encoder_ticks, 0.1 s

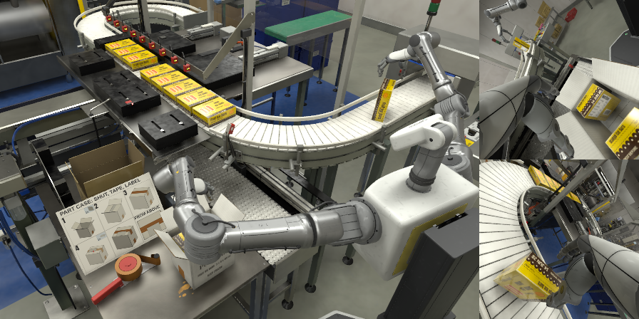R joints 71 67 -22 58 78 -89 -40, 733 -592 597, 15 -21 -97, 80 60 0, 79, tips 11 3 134, 25 99 135, 6 99 136, -11 99 131. L joints 40 93 -42 96 132 -61 -93, 567 500 361, 34 0 -94, 0 100 0, 104, tips 9 10 133, 25 -112 135, 6 -113 135, -11 -113 131. Torso joints 771. Base. Camera -400 807 1362, 70 -36 -62, -45 -89 1
2859,2814,1800,2708,2934,1040,1592,79,11,3,134,25,99,135,6,99,136,-11,99,131,2499,3111,1566,3146,3547,1351,987,104,9,10,133,25,-112,135,6,-113,135,-11,-113,131,771,0,0,2048

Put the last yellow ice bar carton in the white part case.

2878,2806,1794,2678,2938,1029,1583,79,11,3,134,25,99,136,6,99,135,-11,99,131,2507,3116,1567,3146,3550,1344,992,104,9,10,133,25,-112,135,7,-113,135,-11,-113,131,764,0,0,2048
